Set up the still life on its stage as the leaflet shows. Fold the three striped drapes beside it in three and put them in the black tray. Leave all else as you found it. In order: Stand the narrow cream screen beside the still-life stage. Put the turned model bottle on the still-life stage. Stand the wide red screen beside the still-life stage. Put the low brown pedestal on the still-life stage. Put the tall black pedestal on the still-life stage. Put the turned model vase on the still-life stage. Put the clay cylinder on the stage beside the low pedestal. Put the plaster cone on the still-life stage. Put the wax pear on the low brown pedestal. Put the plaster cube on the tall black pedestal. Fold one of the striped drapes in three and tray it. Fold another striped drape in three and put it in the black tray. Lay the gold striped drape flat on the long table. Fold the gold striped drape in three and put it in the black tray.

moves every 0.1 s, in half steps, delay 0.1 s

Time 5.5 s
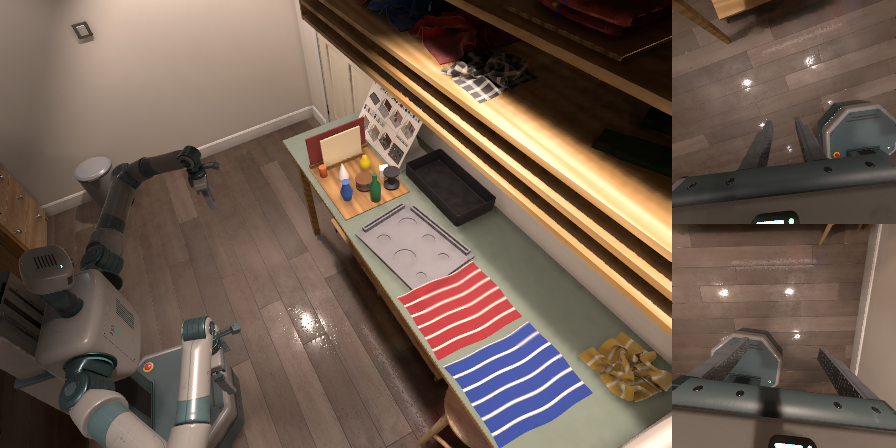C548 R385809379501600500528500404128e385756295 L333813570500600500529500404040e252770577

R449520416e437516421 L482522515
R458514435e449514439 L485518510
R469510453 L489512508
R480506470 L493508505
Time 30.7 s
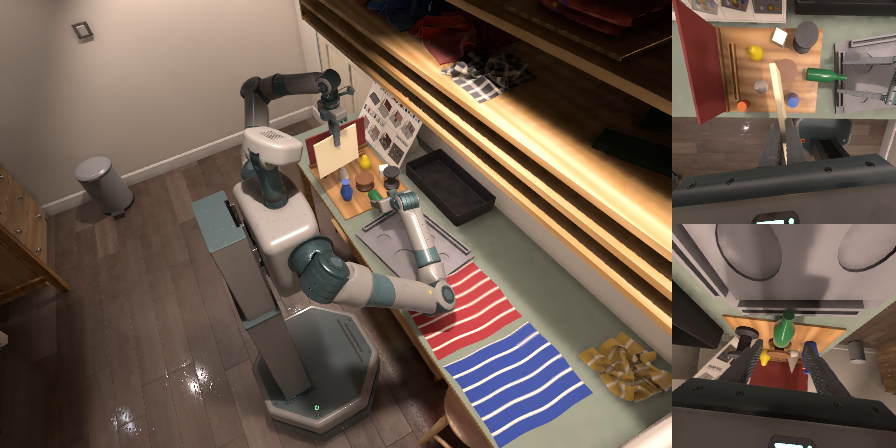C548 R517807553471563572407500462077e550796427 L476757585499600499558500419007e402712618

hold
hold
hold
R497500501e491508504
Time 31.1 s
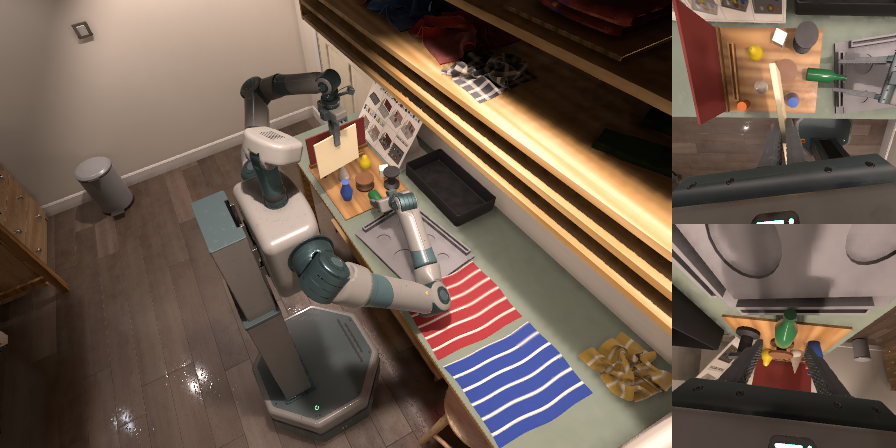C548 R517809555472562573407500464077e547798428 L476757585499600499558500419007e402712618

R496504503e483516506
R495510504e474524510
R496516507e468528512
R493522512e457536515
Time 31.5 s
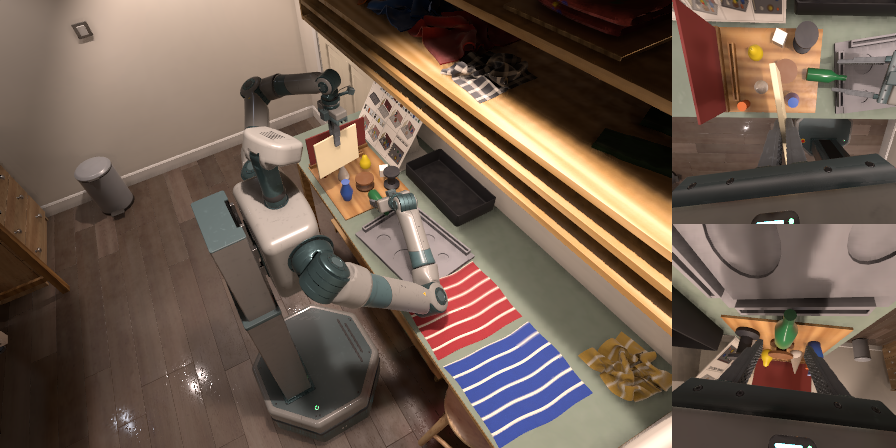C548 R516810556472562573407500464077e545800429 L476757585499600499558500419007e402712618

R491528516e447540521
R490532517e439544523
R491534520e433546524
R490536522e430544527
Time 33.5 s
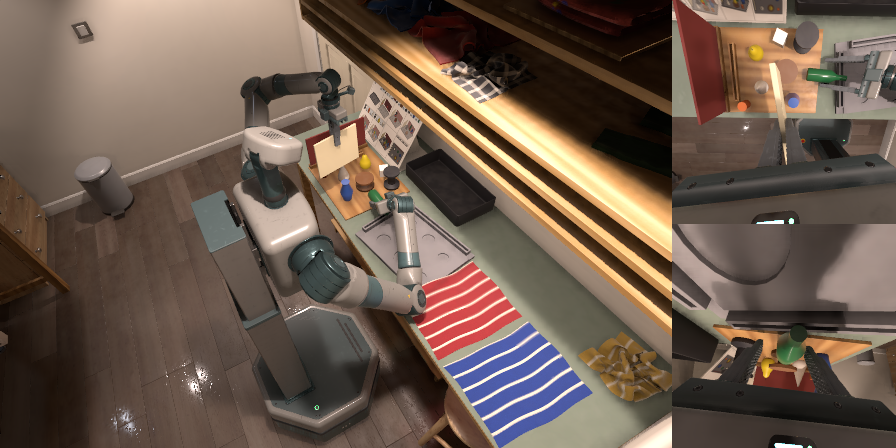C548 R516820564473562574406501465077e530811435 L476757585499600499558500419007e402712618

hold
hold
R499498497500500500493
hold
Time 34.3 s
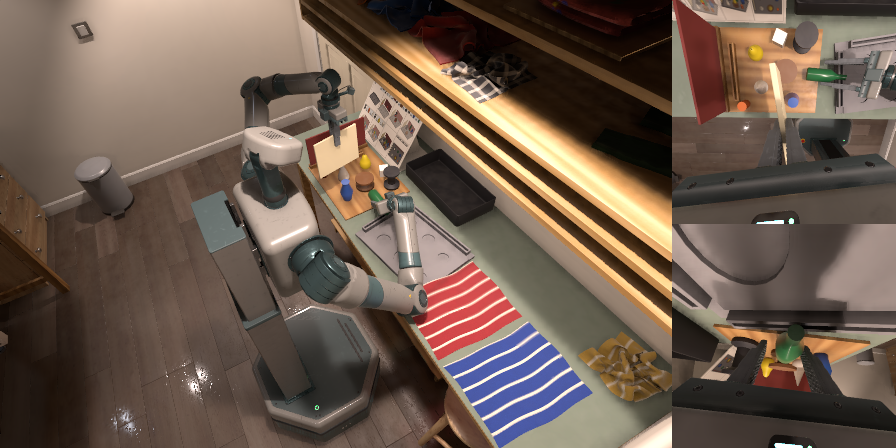C548 R516820563473562574407501465056e532810435 L476757585499600499558500419007e402712618

R499498497500500500493
hold
R499498497500500500493
hold
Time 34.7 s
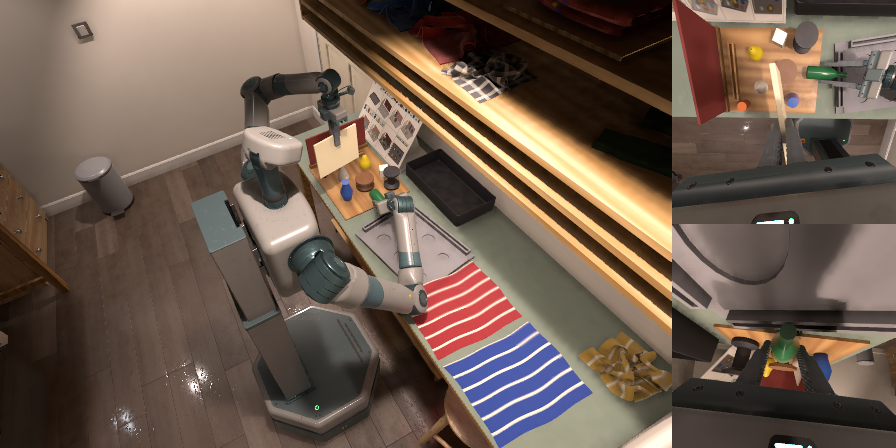C548 R516820563473562574406501465047e532810435 L476757585499600499558500419007e402712618

hold
hold
R498498499500500500493
R498498499500500500504
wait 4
R499498497501500498517
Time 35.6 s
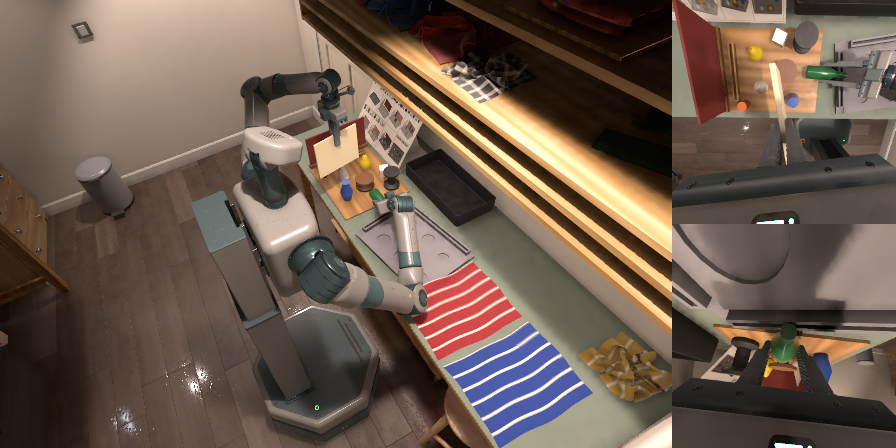C548 R516820563473562573406501465047e532810435 L476757585499600499558500419007e402712618

hold
hold
hold
hold
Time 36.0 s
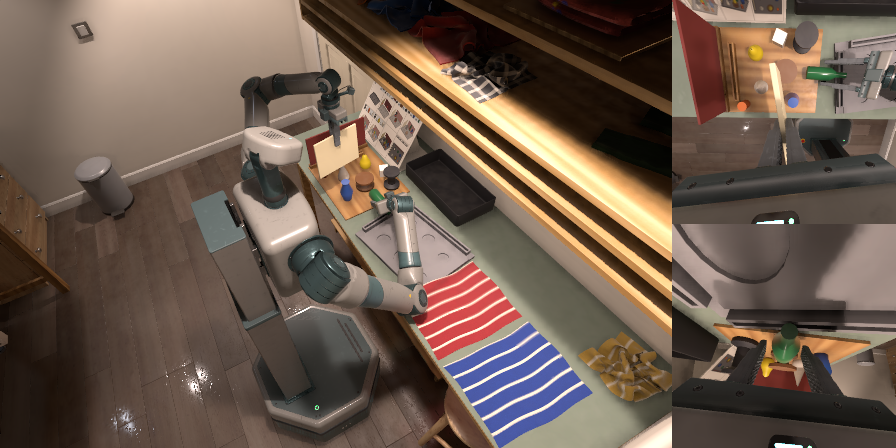C548 R516820563473562574407502465064e532810435 L476757585499600499558500419007e402712618

hold
R499500497 L499496497
L499492497
Re497492498 L499486497e502490501
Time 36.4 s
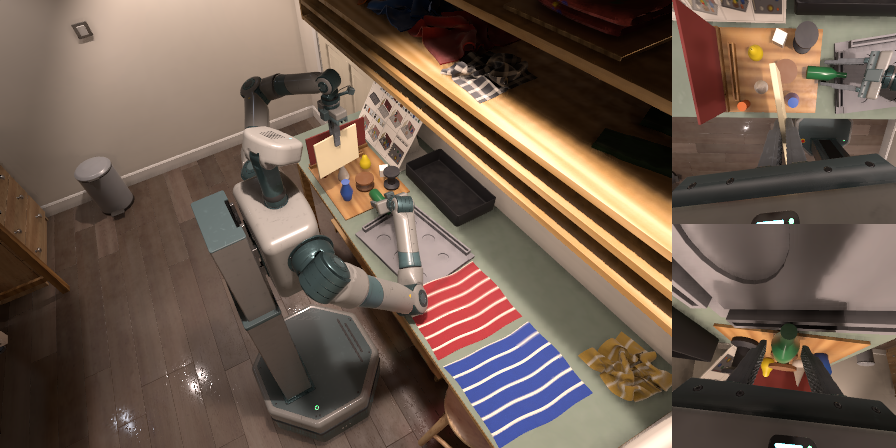C548 R516820563473562574407502465064e531810435 L476757585499600499558500419007e402712618

Re493486496 L499478497e502480501
Re491478492 L499468497e500472500
R499500497e489474491 L497462496e500464500
R499500497502500501500e487470490 L497456496e500458500
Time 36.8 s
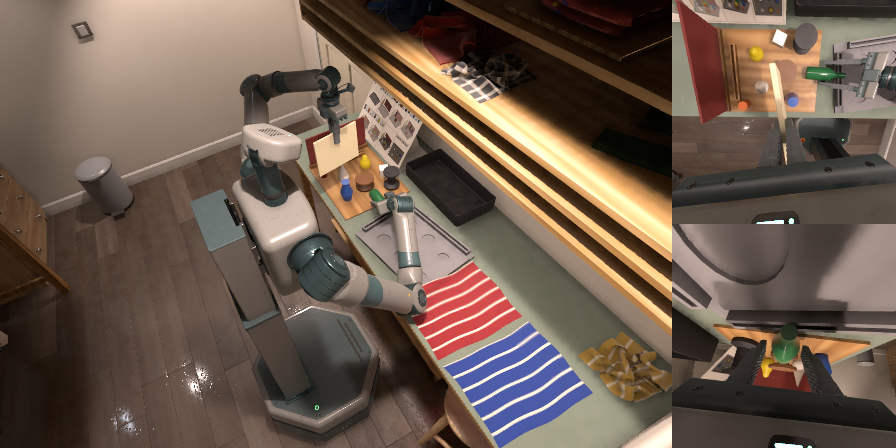C548 R516820563473562574406501465064e531808434 L476754585499600499558500419007e402709618

Re485464489 L497450496e502452501
Re483462490 L500444496e502448501
R499498497500500500500e484458491 L500440496e502446501
Re485456494 L500440496e502444501
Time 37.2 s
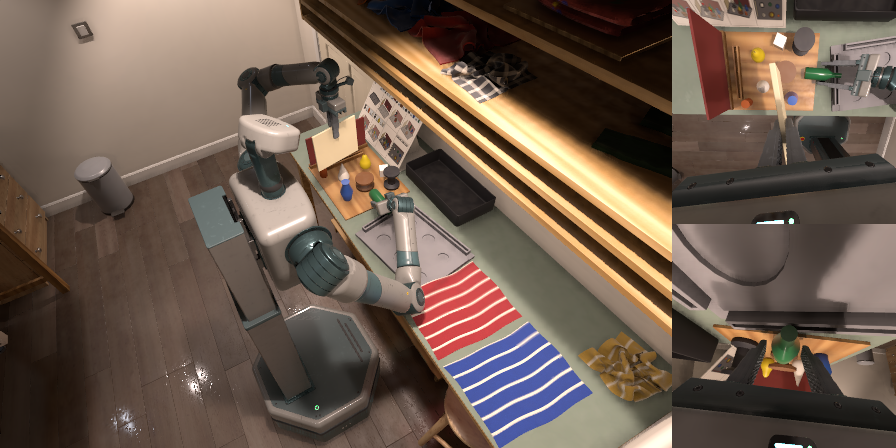C548 R516820563473562574407501464064e529803432 L476746585499600499558500419007e402702618

Re485454494 L499440497e502444501
Re483454493 L499440497e502444501
Re485454494 L499442497e500444500
Re486456497 L499444497e500446500
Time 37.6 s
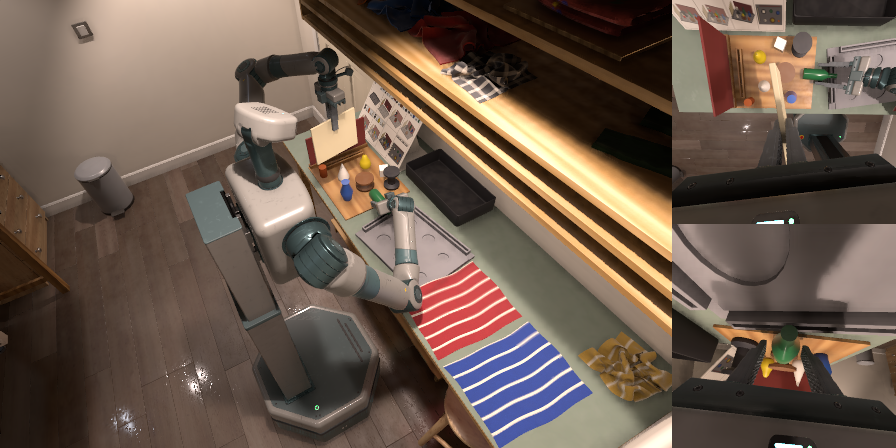C548 R516820563473562574407501464064e526796431 L476737585499600499558500419007e402694618

Re488460498 L499450497e500452500
R499498497e489464499 L499456497e500460500
Re491470500 L499462497e502466501
R499496497 L497470496e503472499
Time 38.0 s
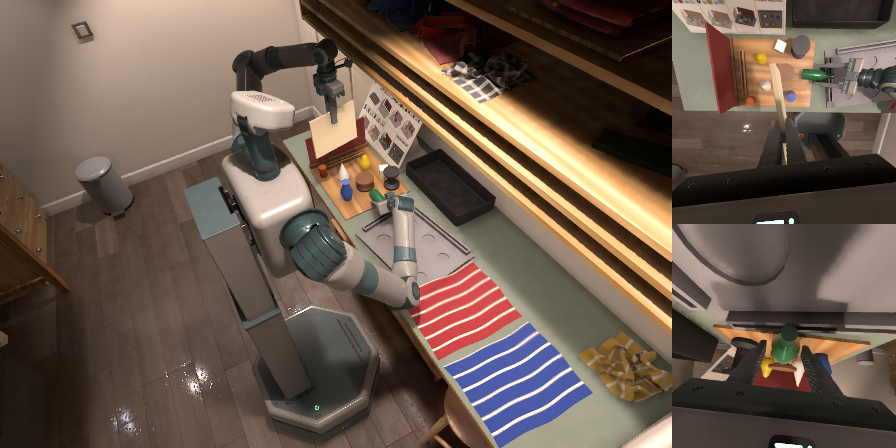C548 R516820563473562574407501464064e524790430 L476730585499600499558500419007e402686618

L497478496
hold
hold
hold
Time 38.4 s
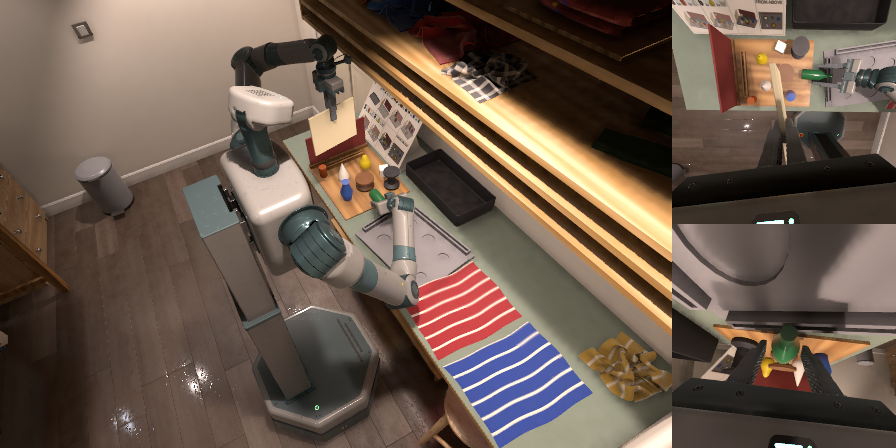C548 R516820563473562574407501464064e523787429 L476727585499600499558500419007e402682618

hold
R499498502
R496502503
R493506508500498500500
R491510511500496500500
R491514516501496503500
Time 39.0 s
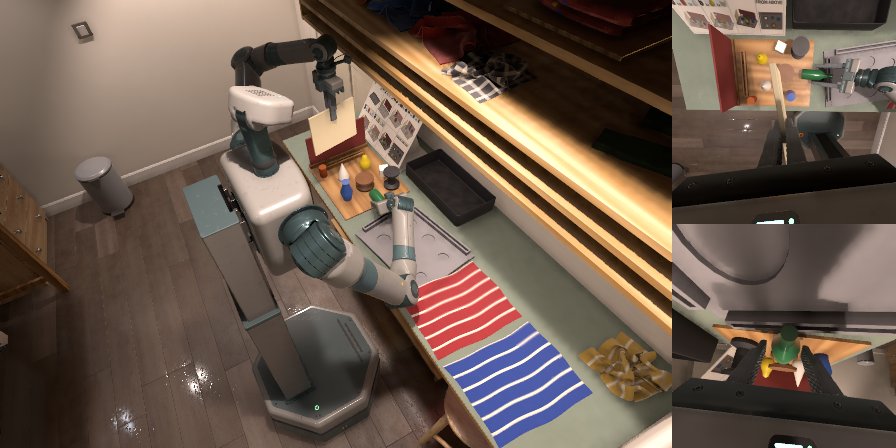C548 R516821564473562574407501464064e523787430 L476727585499600499558500419007e402682618

R491514516501496503500
R493512512
R493508508500496500500
R495504504
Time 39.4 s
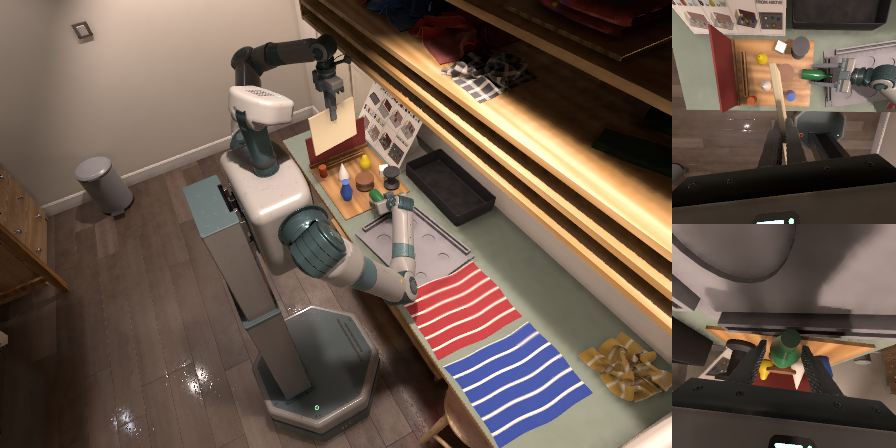C548 R514823567470561573407500462064e522787433 L476727585499600499558500419007e402682618

hold
hold
hold
hold
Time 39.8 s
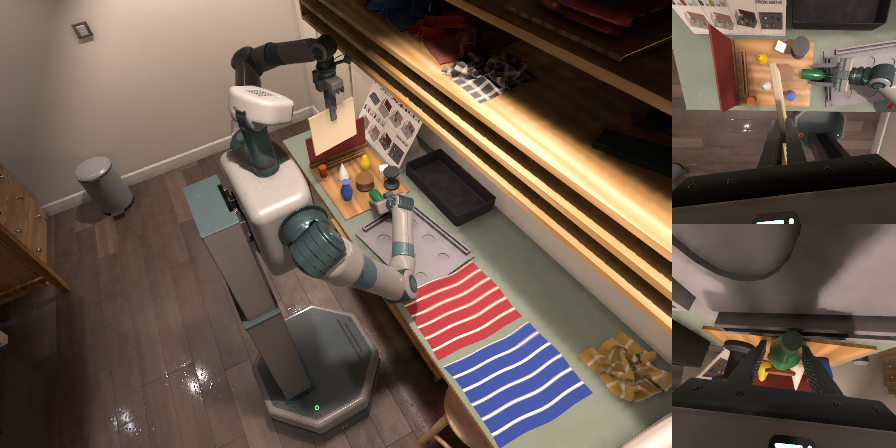C548 R514824567469562573408500461064e522787434 L476727585499600499558500419007e402682618

R499498497500500500493
hold
R499498497500500500493
hold
R499496497500500500493
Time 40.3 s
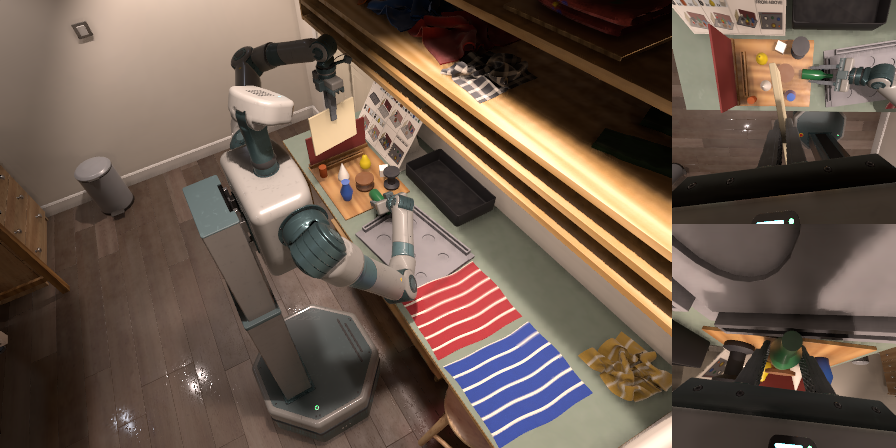C548 R514824567469562573408500461050e522787434 L476727585499600499558500419007e402682618

hold
R499496497500500500493
hold
hold
R499498497500500500504
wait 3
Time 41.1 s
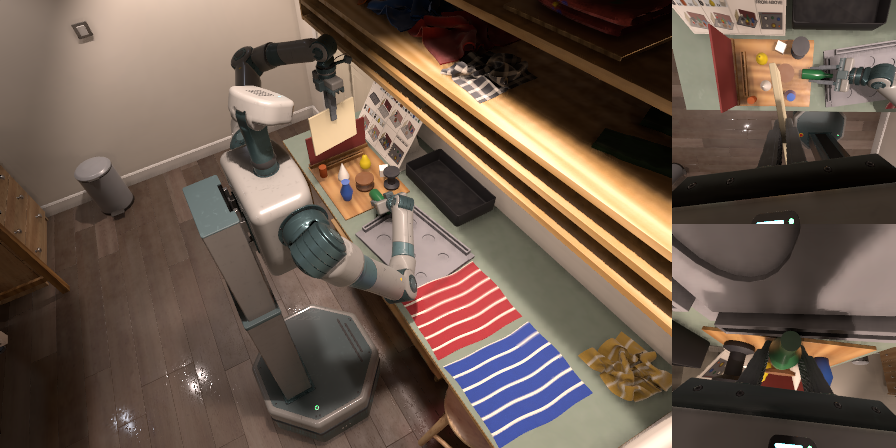C548 R514824567469562572408500461046e522786434 L476727585499600499558500419007e402682618

hold
R500490496
R501482494
R503468490
R505456487
R505440482
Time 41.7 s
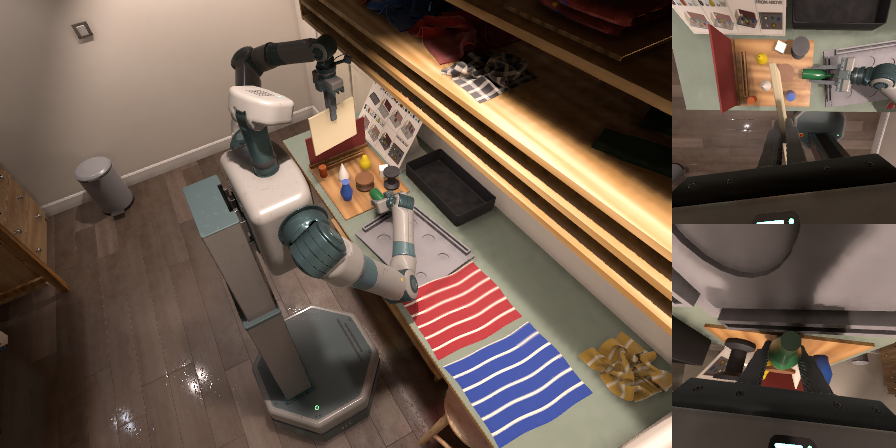C548 R514821567469562572408500461046e523786434 L476727585499600499558500419007e402682618

R508428474e528484486
R512420458497494496500
R516418438492490493500
R521426413486482488500 L500498496
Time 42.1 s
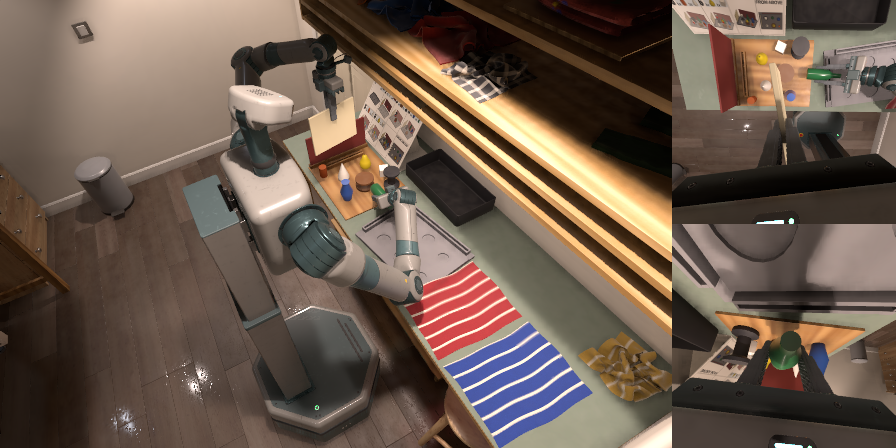C548 R516811563470563572408501460046e526785431 L476727585499600499558500419007e402682618

R522438395481478485500
R526448381476474482500
R527456375474472481500e583440459
R528458373472470480500e583434459
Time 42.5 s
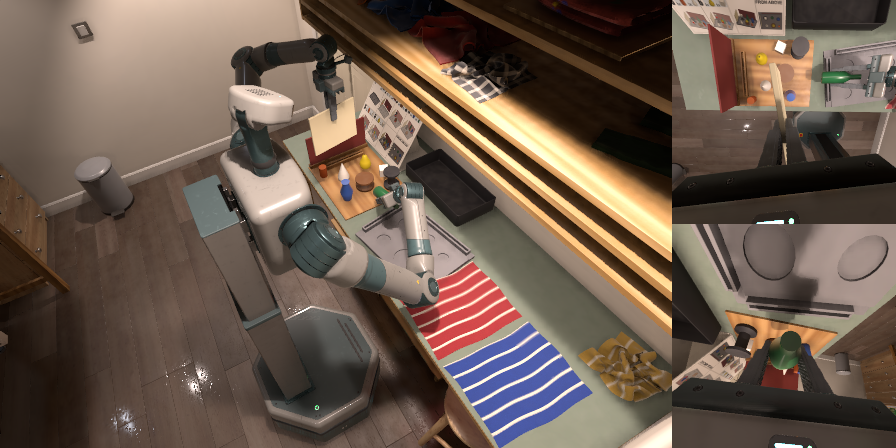C548 R519801547468572562413504451046e537779425 L476727585499600499558500419007e402682618

R529458372472468480500
R531458371472468480500
R533458372473468478500
R536458371474470476500
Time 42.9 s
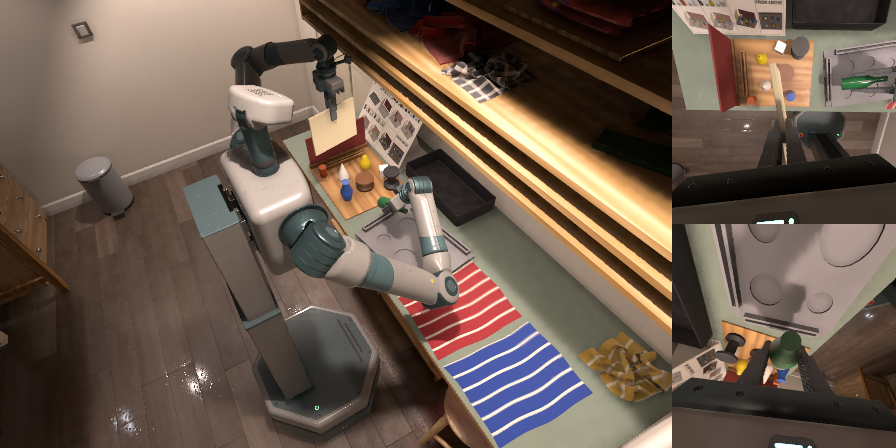C548 R524795528468583545423505437046e549769418 L476727585499600499558500419007e402682618

R539458373477470476500
R543458375477468476500
R549458376480468475500
R553458381481468473500
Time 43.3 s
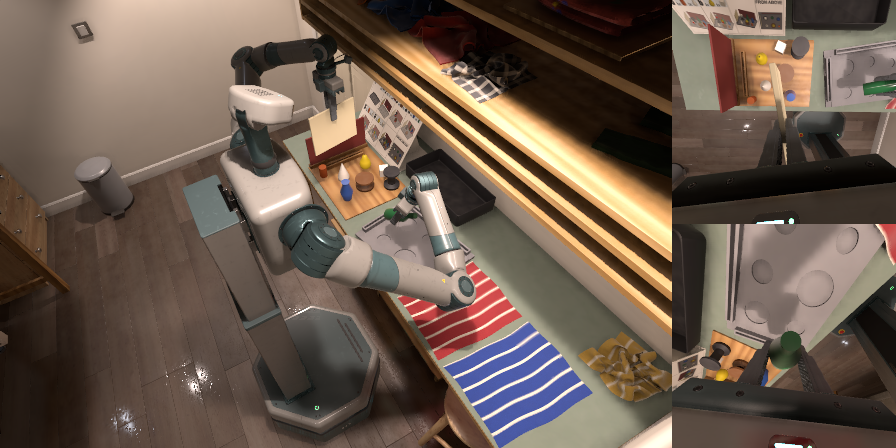C548 R530789508474592530435506425046e558759411 L476727585499600499558500419007e402682618

R559458384483468472500e547426446
R561460387483468472500e551408437
R564462391486466472500e546406430
R565462397489466471500e541400427
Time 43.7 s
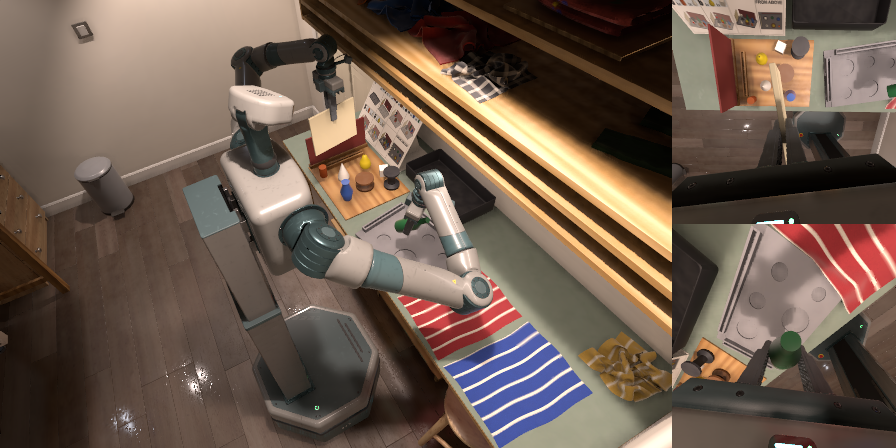C548 R539783491484597518449508414046e565748402 L476727585499600499558500419007e401682618

R568462400492466470500e533402420
R569464406493468471500e524410421
R572466409494468469500e512426417
R571466414496468470500
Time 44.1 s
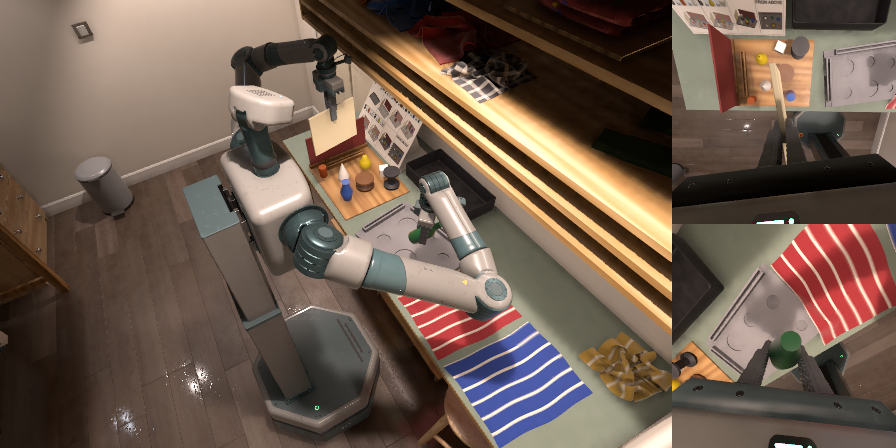C548 R550777476497599512467511406046e571733389 L476727585499600499558500419007e401682618

R570466416496466470500
R571466418496466470500
R571466418497466469500
R571466418497468469500
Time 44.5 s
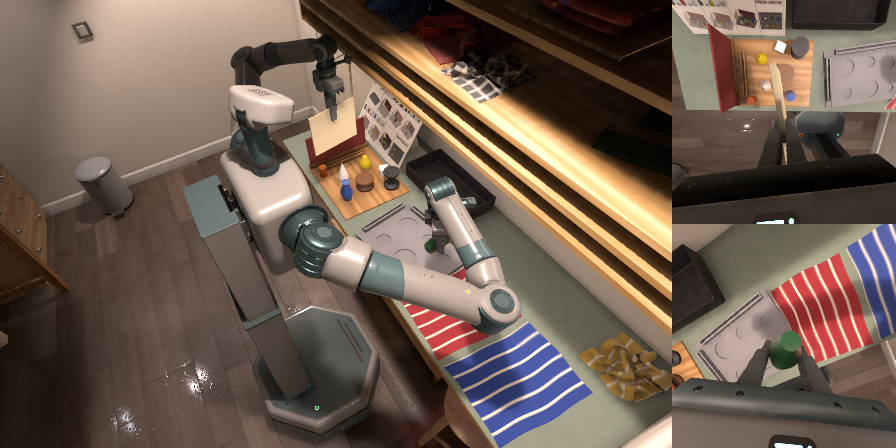C548 R561773463511599511487512402046e570724376 L476727584499600499558500419007e401682618

R570466420497468469500
R570466420497468469500
R570464420497468469500
R570464420497468469500
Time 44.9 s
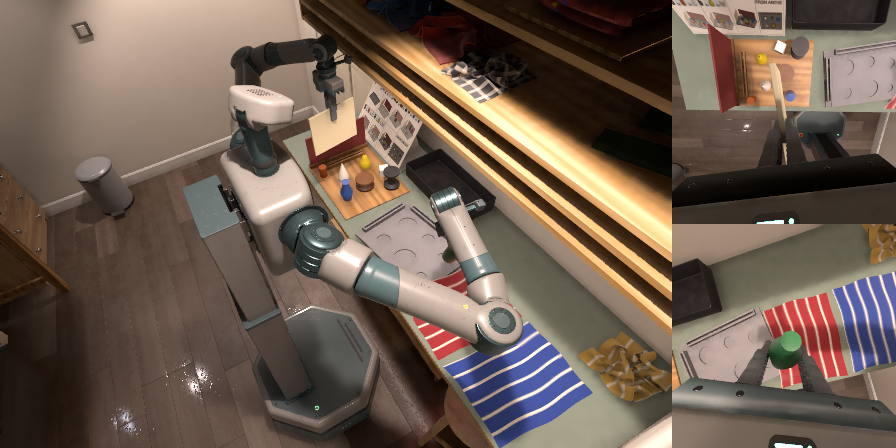C548 R572768451526596513507512401046e566718361 L476727584499600499558500419007e401682618

R571464418497468469500
R570464420496468470500
R567464421498468471500
R561466429499472474500
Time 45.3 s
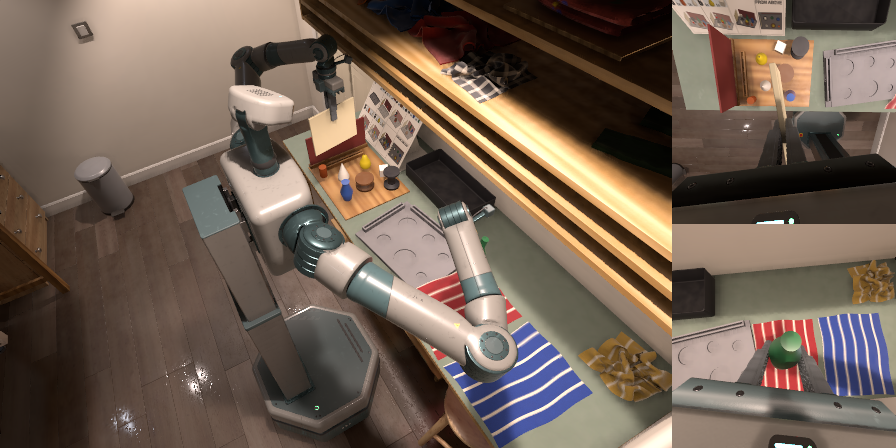C548 R583762438538591517525507404046e558712345 L476727584499600499558500419007e401682618

R555470435498476476500
R547474446498480478500
R539478455498482483500
R528482467500486488500
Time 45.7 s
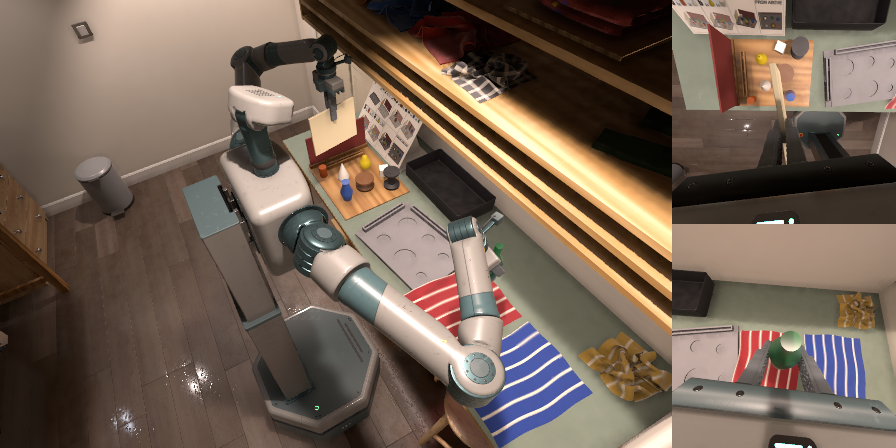C548 R593758428547585522540502408046e546706329 L476727584499600499558500419007e402682618

R520486477500490491500
R511492485
hold
hold
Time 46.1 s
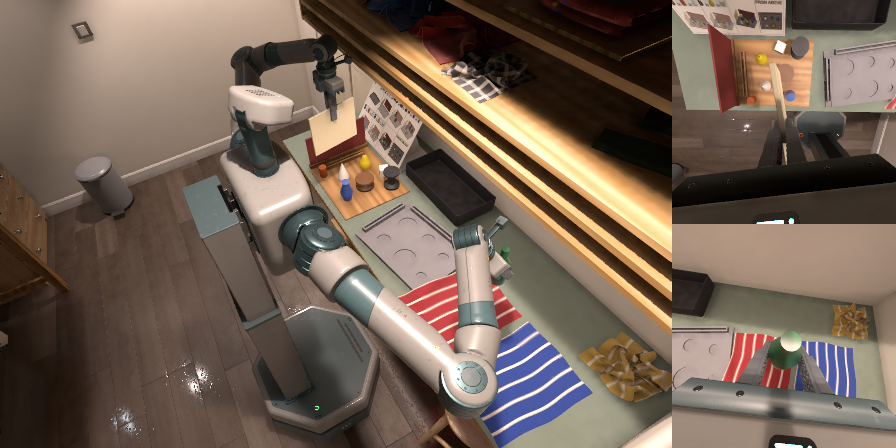C548 R595756425550583524544500410046e543704326 L476727584499600499558500419007e402682618

hold
hold
hold
hold
R496498500
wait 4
R497504501e503510504 L498504499e504510500
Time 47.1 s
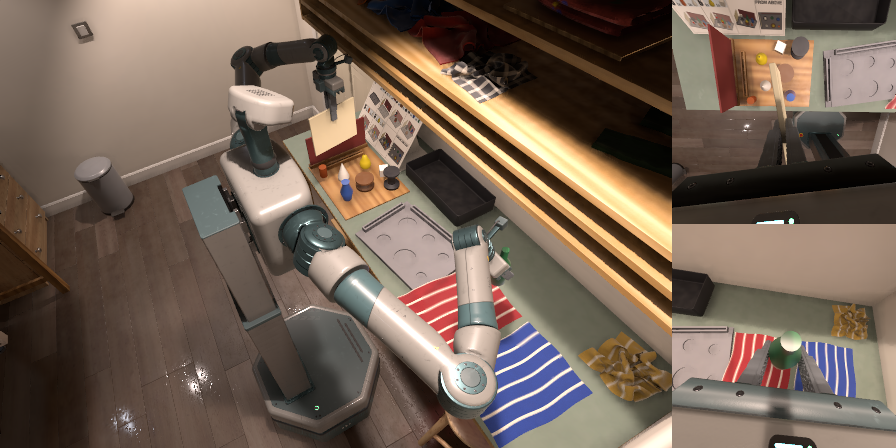C548 R595757425550583524544500410046e542704326 L476727584499600499558500419007e402682618

R497518501e503524504 L498518499e504524500
R498536499e503540504 L498536499e502540501
R498552499e502552501 L498554499e502552501
R498564499e502558501 L498564499e500560500
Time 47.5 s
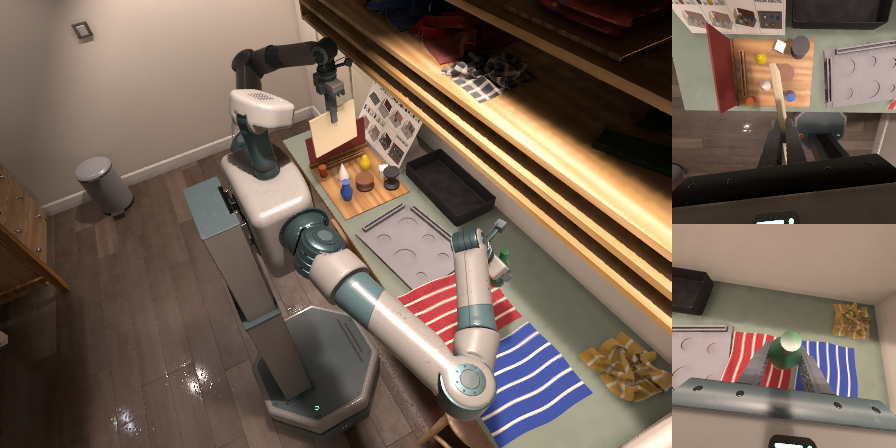C548 R595760425550583524544500410046e542707326 L476730584499600499558500419007e402684618

R497566498e502562501 L497566498e500562500
R497564498e502564501 L496564500e500564500
R497562498e502566501 L496562500e502564501
R498558499e503564504 L498560499e502562501
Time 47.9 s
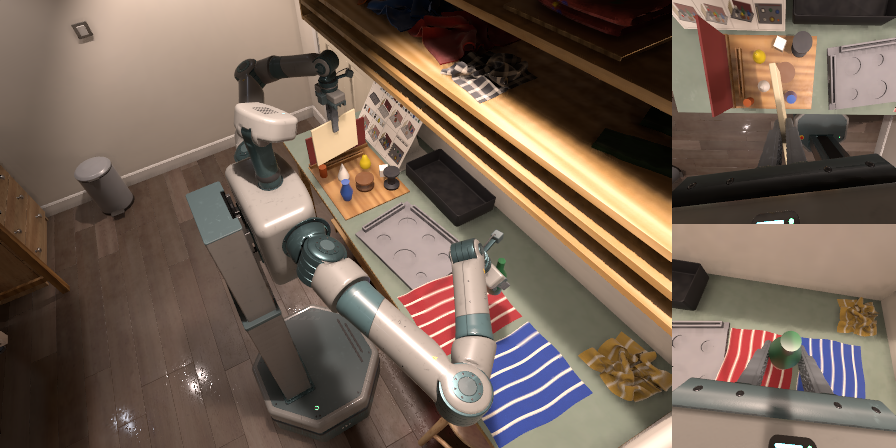C548 R595771425550583524544500410046e542716326 L476741584499600499558500419007e401694618

R498558499e503562504 L498560499e504560500
R500556500e503560504 L498558499e504558500
R498552499e503556502 L498552499e504554500
R498552499e503558502 L498552499e503556499
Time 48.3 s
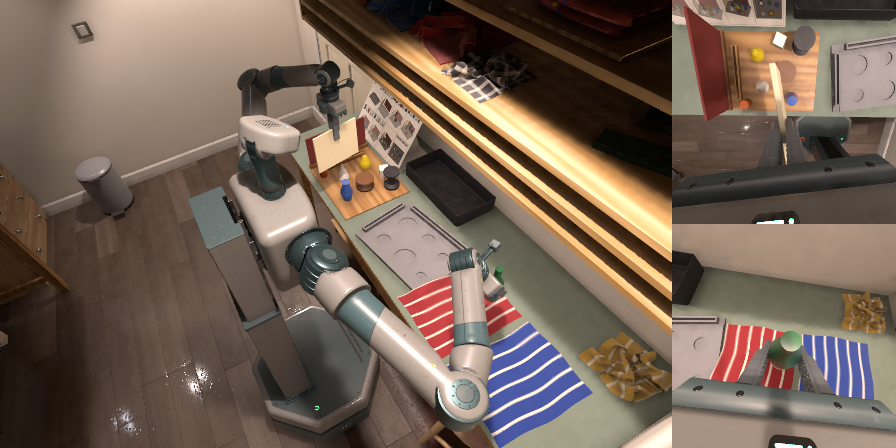C548 R595780425550583524544500410046e542726326 L476751584499600499558500419007e401704618

R498550499e503558502 L498548499e504556500
R498540499e503556502 L498540499e504552500
R498526499 L498526499e504534500
Le504518500
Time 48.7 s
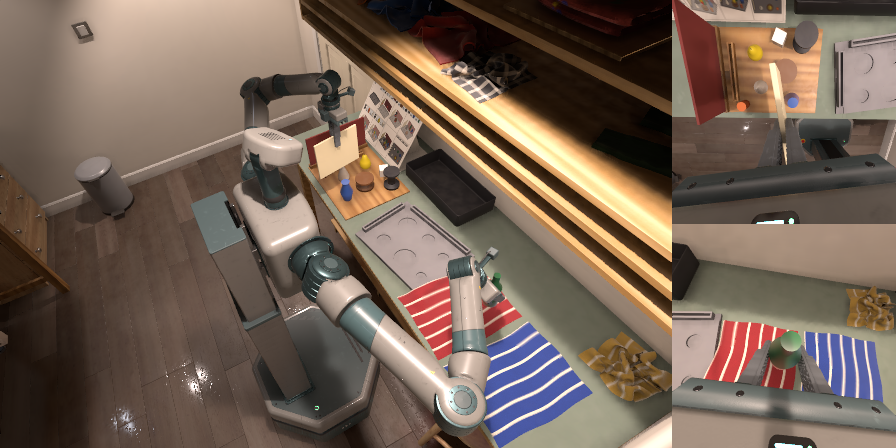C548 R595788425550583524544500410046e542734326 L476758584499600499558500419007e401712618

hold
hold
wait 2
L500498496
L503498490
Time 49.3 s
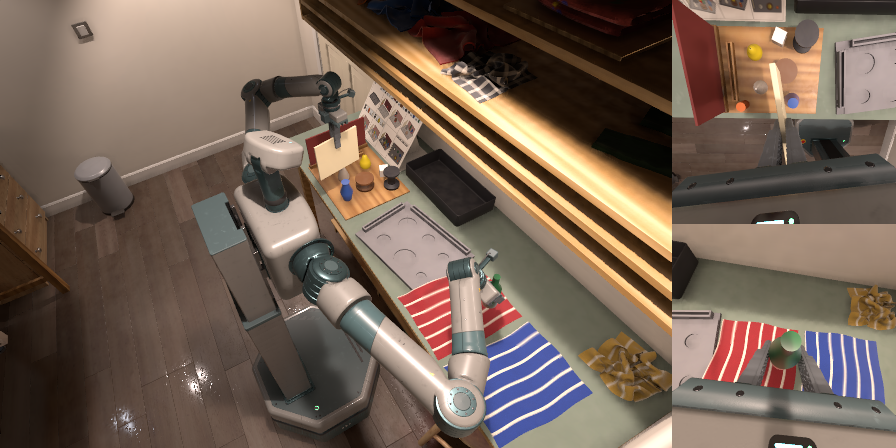C548 R595789425550583524544500410046e542737326 L476759584499600499558500419007e402714618

L509498480
L516498472
L523500463
L529500452
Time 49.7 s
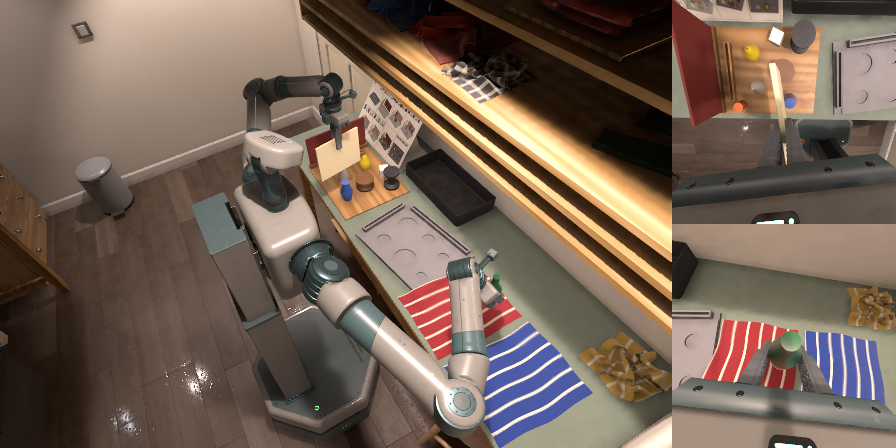C548 R595789425550583524544500410046e542737326 L478759582499600499558500419007e404714618

L535500442
L542500434
L546500427
L548500424501500498500
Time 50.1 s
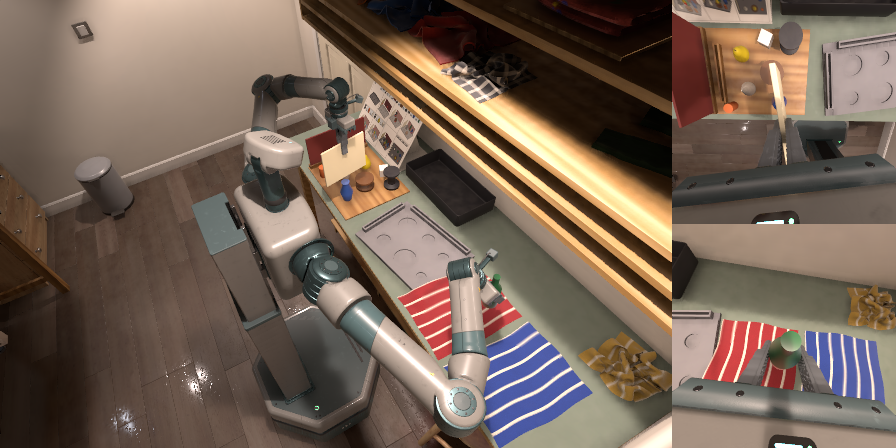C548 R595789425550583524544500410046e542737326 L485760571499600499558500419007e417710618

L550500420
L550500420e595470487
L551500421e598470482
L551500421e598470477
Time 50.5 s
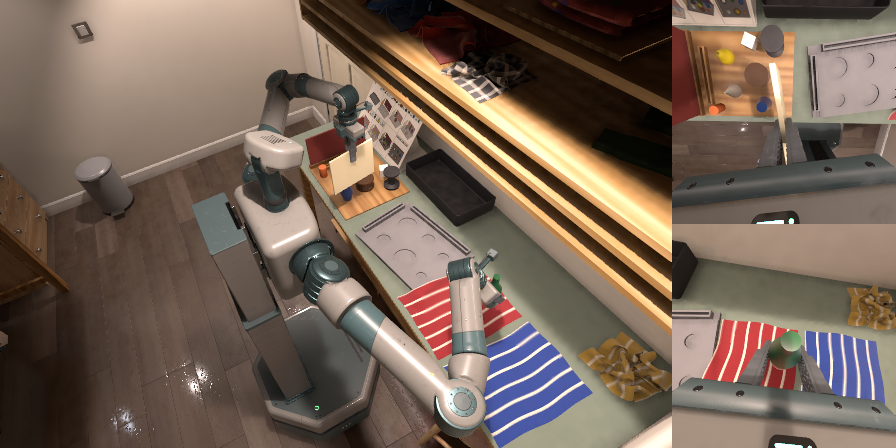C548 R595789425550583524544500410046e542737326 L492760561499600500558501419007e428707617

L551500421499502497500e598474473
L551500421
L552506424
L555514430
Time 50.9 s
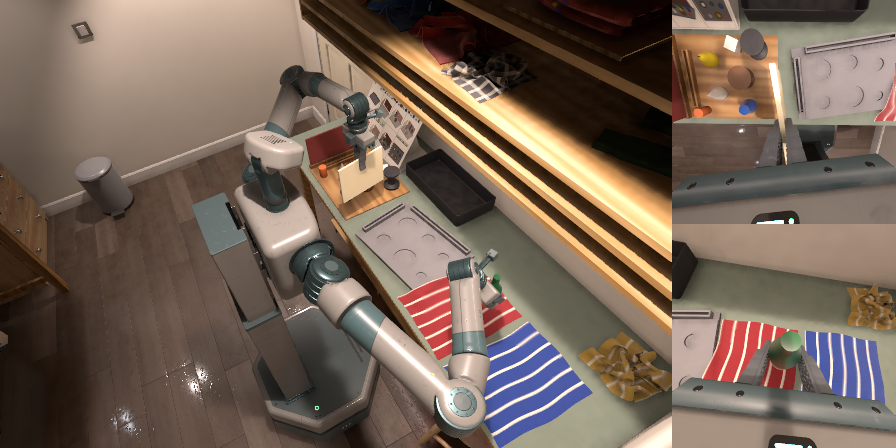C548 R595789425550583524544500410046e542737326 L500760548500600500557500418007e443702613

L559528448
L562544468
L559558492
L554568510
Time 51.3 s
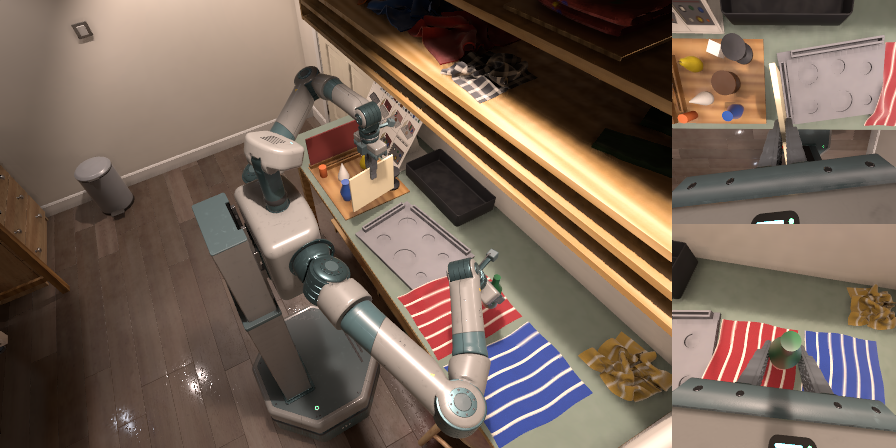C548 R595789425550583524544500410046e542737326 L510765540500600500557500418007e457702608

L544572516
L534576517
L521574512
L511568509e512538500
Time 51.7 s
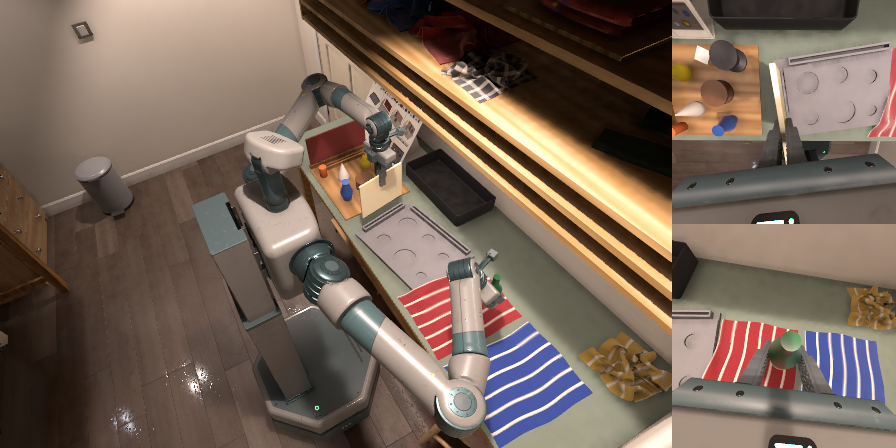C548 R595789425550583524544500410046e542737326 L517777542500600500557500418007e462709607

L503556504e506528501
L499546502
L497534501
L497524501
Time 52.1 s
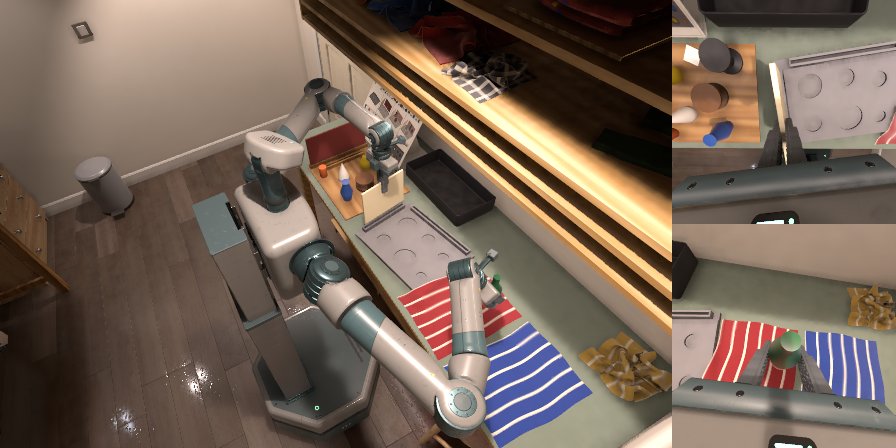C548 R595789425550583524544500410046e542737326 L518786543500600500557500418007e463714608

L497514501
hold
hold
hold
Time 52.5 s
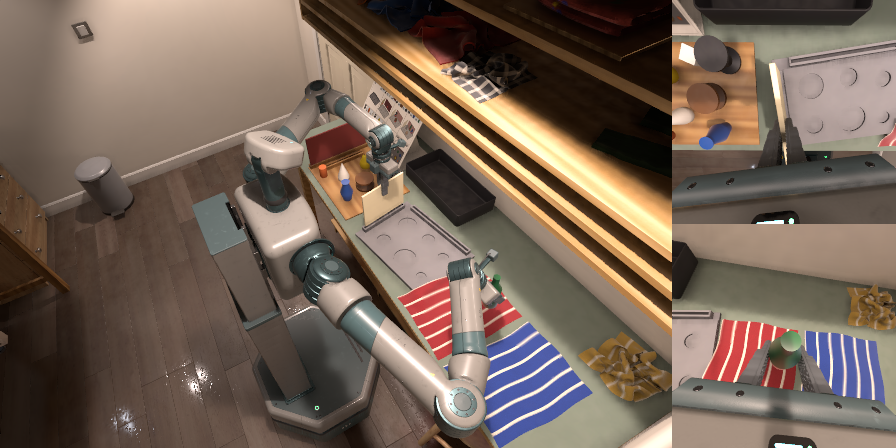C548 R595789425550583524544500410046e542737326 L518789543500600500557500418007e463716608

hold
hold
hold
L496498503
L495498504
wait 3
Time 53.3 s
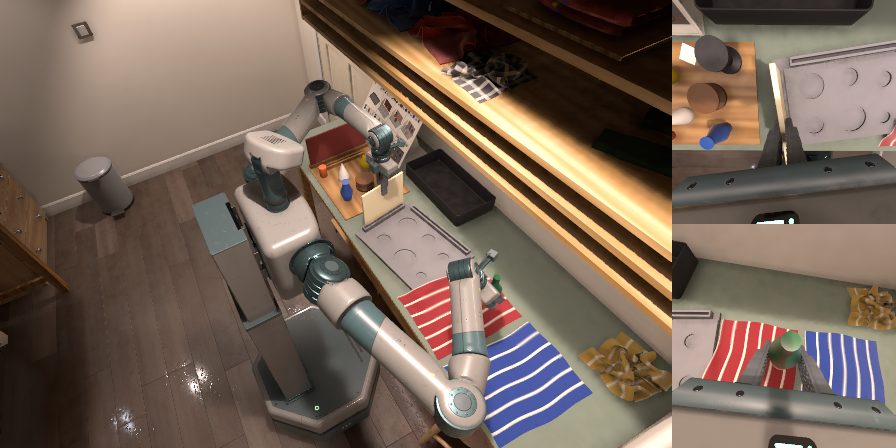C548 R595789425550583524544500410046e542737326 L518789543500600500557500418007e463717608

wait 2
L498500499
L498502499499500502500
hold
L496502500498498503500
L496502500
L496504500
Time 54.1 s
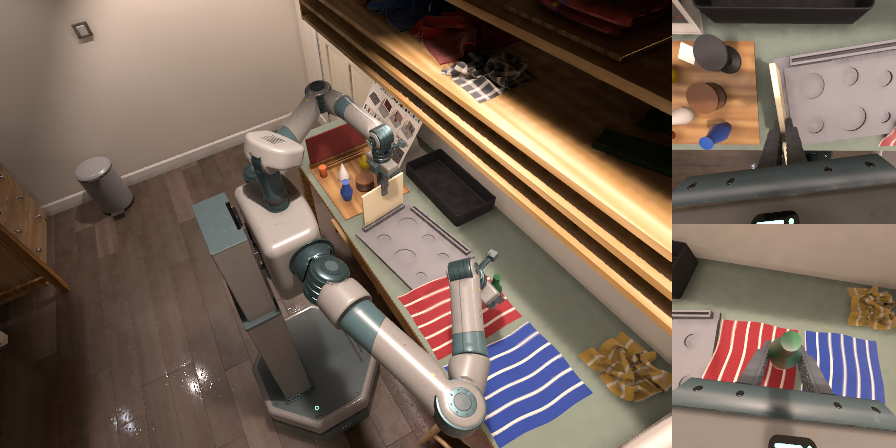C548 R595789425550583524544500410046e542737326 L518789543499600499557500418007e463717608

L497504501
L497506501
L497506501
L497508501
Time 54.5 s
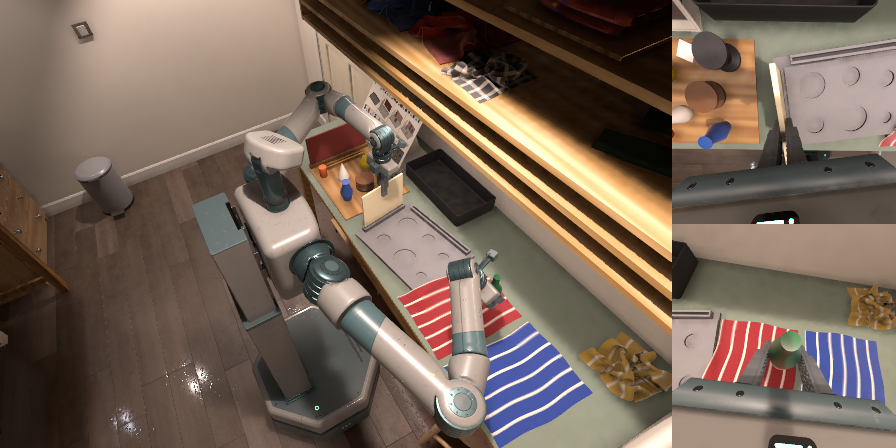C548 R595789425550583524544500410046e542737326 L518790543498600499558500419007e463718608

L497508501
L497508501
L498508499
L497508501
